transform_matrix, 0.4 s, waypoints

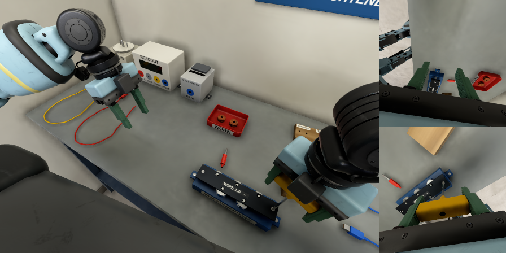R 348 -112 144, 0 1 -100, -55 -84 -1, 75. L 416 273 158, -7 -33 -94, 98 -17 -1, 54. Base. Camera 174 28 484, 61 23 -76, 36 -93 0
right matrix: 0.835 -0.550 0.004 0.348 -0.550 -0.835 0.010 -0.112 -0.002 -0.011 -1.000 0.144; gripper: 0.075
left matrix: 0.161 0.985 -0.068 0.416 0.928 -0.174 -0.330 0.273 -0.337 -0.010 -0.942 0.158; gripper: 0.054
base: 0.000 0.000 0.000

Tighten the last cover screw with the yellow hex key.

right matrix: 0.354 -0.935 0.013 0.348 -0.935 -0.354 0.007 -0.113 -0.002 -0.014 -1.000 0.148; gripper: 0.064
left matrix: 0.160 0.985 -0.068 0.417 0.928 -0.174 -0.329 0.273 -0.335 -0.011 -0.942 0.158
